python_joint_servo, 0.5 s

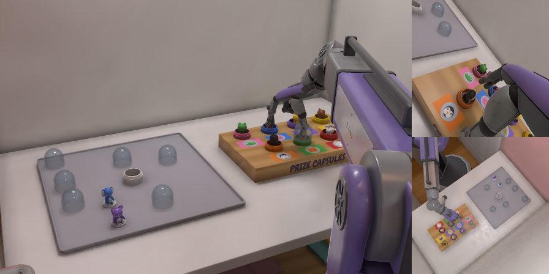R joints 66 88 156 31 -66 -60, 414 -597 113, 0 0 -100, 97 -25 0, 85, tips 15 -3 122, 24 98 121, 7 97 123, -8 32 78, -18 33 70. Torso joints 641. Base. Camera 60 447 605, 44 -78 -43, -87 -49 0
arm.servo_j([1.161, 1.529, 0.156, 0.543, -1.155, -1.043])
arm.gripper.move(0.085)
arm.move_thumb(0.015, -0.003, 0.122)
arm.move_index(0.024, 0.098, 0.121)
arm.move_middle(0.007, 0.097, 0.123)
arm.move_ring(-0.008, 0.032, 0.078)
arm.move_little(-0.018, 0.033, 0.070)
torso.move(0.641)
base.move(0.000, 0.000, 0.000)

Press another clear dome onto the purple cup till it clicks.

arm.servo_j([0.979, 1.506, 0.084, 0.479, -1.045, -0.861])
arm.gripper.move(0.086)
arm.move_thumb(0.015, -0.004, 0.122)
arm.move_index(0.024, 0.099, 0.121)
arm.move_middle(0.007, 0.098, 0.123)
arm.move_ring(-0.008, 0.031, 0.078)
arm.move_little(-0.018, 0.033, 0.071)
